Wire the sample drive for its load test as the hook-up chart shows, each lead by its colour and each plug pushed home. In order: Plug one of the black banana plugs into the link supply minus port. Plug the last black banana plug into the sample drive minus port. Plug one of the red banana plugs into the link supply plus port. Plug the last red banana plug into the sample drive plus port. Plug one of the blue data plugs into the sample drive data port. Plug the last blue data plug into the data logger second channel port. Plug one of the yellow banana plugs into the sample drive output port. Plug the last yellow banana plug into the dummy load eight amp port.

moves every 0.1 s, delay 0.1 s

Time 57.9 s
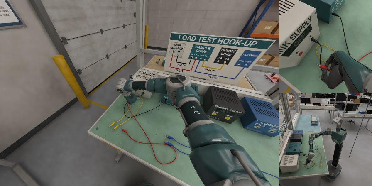C543 R481638384466579551582551475000t519537606i518557608m507545563r490543556l478541551e541562325 E484542

R510506529501508504500i503487492
R510502522501502501500t501515491i503485491
R506500513t501514491i499486491
R502499505t501513493i503487493
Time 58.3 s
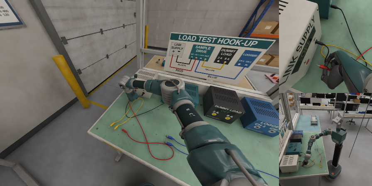C543 R485641395470576557573557462000t518537606i519557608m507545562r490543556l478542551e537566324 E484542

Rt501508496i502491496r500501499
Rt500507496i501492496
Ri502492496
hold
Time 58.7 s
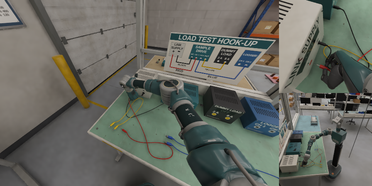C543 R486641397470576557573557463000t518536606i518557608m507545562r490544555l478542551e536566324 E484542

hold
hold
hold
R502498503
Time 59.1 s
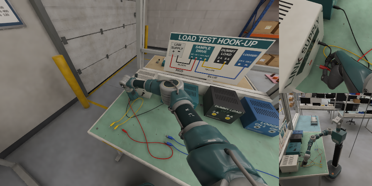C543 R486641397470576558573557463000t518536606i519557608m507545562r490544555l478542551e536566324 E484542

R505498506499499500500
R505498507
R504499506
R502499505500500501500
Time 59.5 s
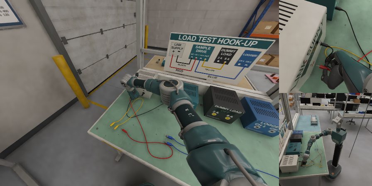C543 R487641399469577556573557463000t518536606i519557608m507545562r490544555l478542551e536567324 E484542

R502499504
R502499503
R502499503
R501499503
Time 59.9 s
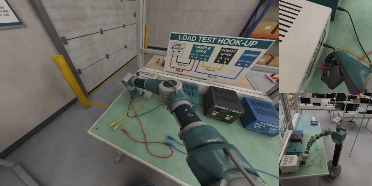C543 R488641401469576556573557463000t518536606i519557608m507545562r490544555l478542551e535567324 E484542

R501499503
Rt501509495i501490494r500499500
Rt501511494i501489493
Rt502513493i502487492
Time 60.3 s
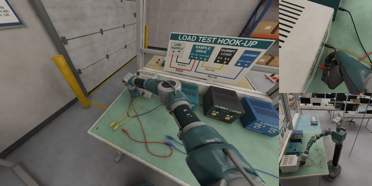C543 R489641403469576556573557463000t517536606i519557608m507545562r490544555l478542551e534568324 E484542

Rt502514492i503486491
Rt502516491i503485490
Ri504484490
Ri503484490
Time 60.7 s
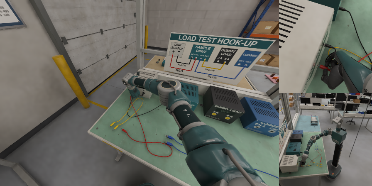C543 R489641403469576556573557463000t517536606i519557608m507545562r490543556l478542551e534568324 E484542

hold
hold
R502498501t503519488i504481487
R504497503t503520487i504481486
R505496506
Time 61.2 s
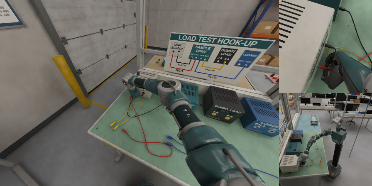C543 R489641403469576556573557463000t517537606i519557608m507545562r490543556l478542551e534568324 E484542

R506496507i504480486
R506497507t504520487
R507497509
R508497511
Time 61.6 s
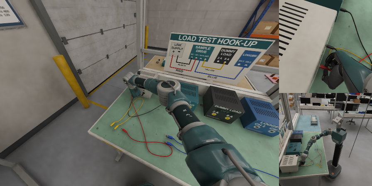C542 R490640405468577556573557463000t515537606i519557608m507545562r490543556l478542551e533568324 E484542

R508497511
R507498508
hold
hold
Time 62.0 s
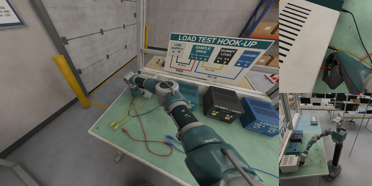C542 R491640407468577556573557463000t515537606i518557608m507545562r490543556l478542551e532568325 E484542

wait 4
R505498505
R503498502
R502499500
R500499498
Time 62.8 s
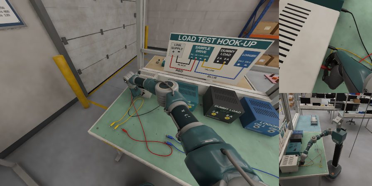C543 R490640406469576556573557463000t515537606i519557608m507545562r490543556l478542551e532568324 E484542

R500499496
R499499496
hold
hold
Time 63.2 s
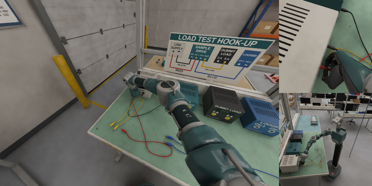C543 R490640405469576557573557463000t516537606i519557608m507545562r490543556l478542551e532568324 E484542

R500498497t504518489i504482488m500500501r500500501l501499501
Rt503509494i502491493m500499505r500499504l500500502
R500497497t502499499i500502498m499498510r500498509l501497505
R500497497t501494501i499506499m499500508r500499506l501498507
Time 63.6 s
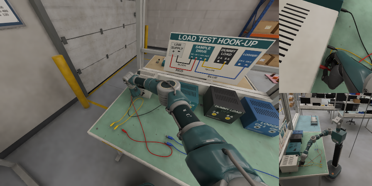C543 R490640404469576556573557463000t517536606i519557608m507544565r490542558l478542552e533567323 E484542

R501496497t501493502i499507500m500500506r500499503l501498506
R502495497t500494501i498506500m500500502r500500502
R505491496t500498500i499504500m500500502r500500502
R506487494m500500502r500500502l500500501
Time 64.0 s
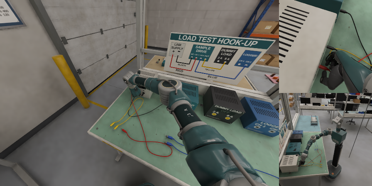C543 R490639404469576556573557463009t518530607i518564608m506544573r490541564l479539559e534567324 E484542

R502483483
R496481471r500499501
R488482460t500501500
R483485457500500499500i500499501
